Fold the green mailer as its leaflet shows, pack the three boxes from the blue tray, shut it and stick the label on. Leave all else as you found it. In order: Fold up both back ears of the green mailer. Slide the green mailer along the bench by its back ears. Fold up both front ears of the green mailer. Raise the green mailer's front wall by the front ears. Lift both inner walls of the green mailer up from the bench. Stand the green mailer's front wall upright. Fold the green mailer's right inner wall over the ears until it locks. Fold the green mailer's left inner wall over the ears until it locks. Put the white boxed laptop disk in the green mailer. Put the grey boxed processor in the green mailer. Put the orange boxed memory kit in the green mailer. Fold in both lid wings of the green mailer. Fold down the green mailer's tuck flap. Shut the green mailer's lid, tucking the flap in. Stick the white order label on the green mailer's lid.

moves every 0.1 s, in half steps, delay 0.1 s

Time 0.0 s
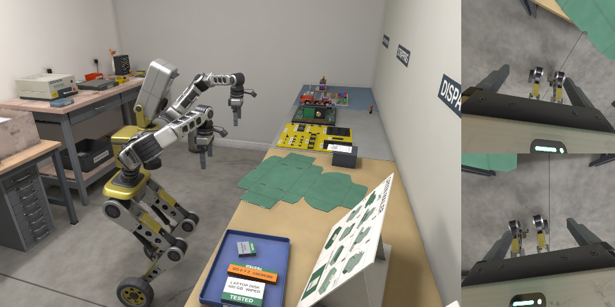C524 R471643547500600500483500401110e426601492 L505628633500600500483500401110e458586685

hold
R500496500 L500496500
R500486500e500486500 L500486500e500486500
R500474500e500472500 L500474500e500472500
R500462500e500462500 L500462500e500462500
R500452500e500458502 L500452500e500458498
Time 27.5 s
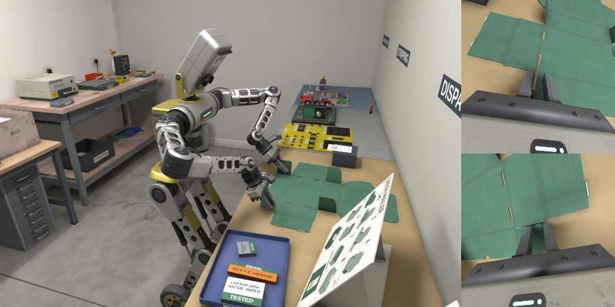C524 R536673505550587502463524410022e456601460 L563669573570566472462500407003e551597646

hold
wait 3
R501490506495498503500
R504478510487498506500e529480508
R506464517487500506500e533474512
R510458524492500502500e531476512
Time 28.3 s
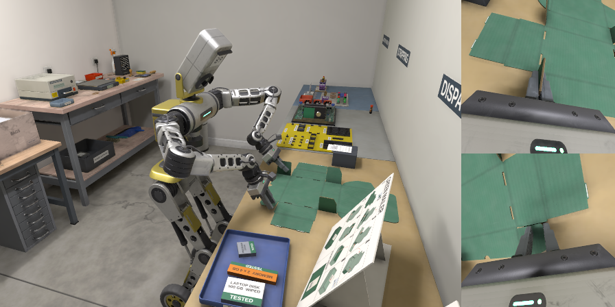C524 R536669506548588497463517409023e460597462 L563669573570566472462501407003e551597646

R515458536503500498500e521480508
R516462542511498495500e512486504
R511476529510498496500
R504492510504500500500
hold
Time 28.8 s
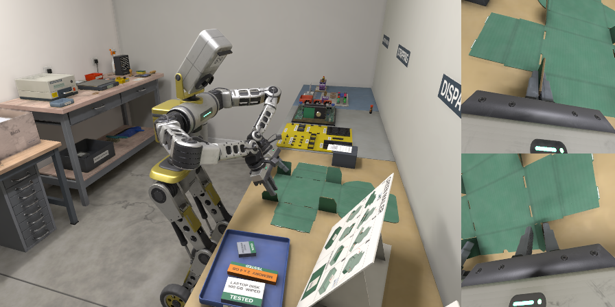C524 R539660513549587500463520409022e464594463 L563669573570566472462500407003e551597646

hold
R513494529502500499500
R525492560503500498500
R529504574500500500500
R527524570494500501500
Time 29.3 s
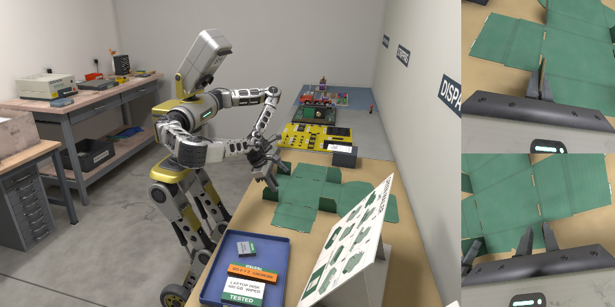C524 R543659521549587501463522410022e473595468 L563669573570566472462500408003e551597646

R525548560491500496500e571522548 Le500502500
R517556543489502490500e555528539
R501510509490504483500 Le500496496
R488458472486504478500
R476450442479504478500
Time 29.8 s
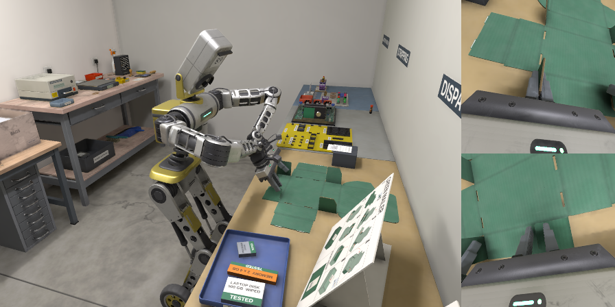C524 R547665531556582492463516409022e482597474 L563669573570566471462500408003e551597645

R469478430474504481500
R477524446472502482500
R488558472471502483500e517544513
R495546491481500488500
hold
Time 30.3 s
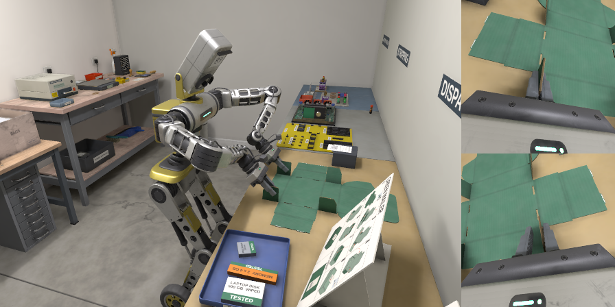C524 R541668519569567473463501407022e480603472 L563669573570566471462500408003e551597645

hold
hold
R500500500498500501478
hold
hold
